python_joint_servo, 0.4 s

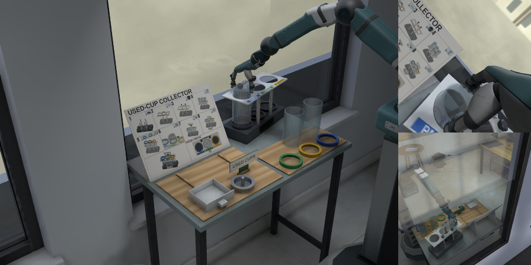R joints 81 48 79 14 1, 182 -689 243, 1 -2 -100, 14 -99 2, 78, tips 15 -1 125, 21 94 127, 4 91 125. Torso joints 734. Base. Camera 1557 540 1077, -58 -64 -50, -73 68 -3
arm.servo_j([1.418, 0.841, 1.386, 0.251, 0.012])
arm.gripper.move(0.078)
arm.move_thumb(0.015, -0.001, 0.125)
arm.move_index(0.021, 0.094, 0.127)
arm.move_middle(0.004, 0.091, 0.125)
torso.move(0.734)
base.move(0.000, 0.000, 0.000)

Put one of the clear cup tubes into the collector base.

arm.servo_j([1.418, 0.872, 1.388, 0.216, 0.012])
arm.gripper.move(0.064)
arm.move_thumb(0.015, 0.012, 0.126)
arm.move_index(0.021, 0.091, 0.128)
arm.move_middle(0.004, 0.082, 0.124)
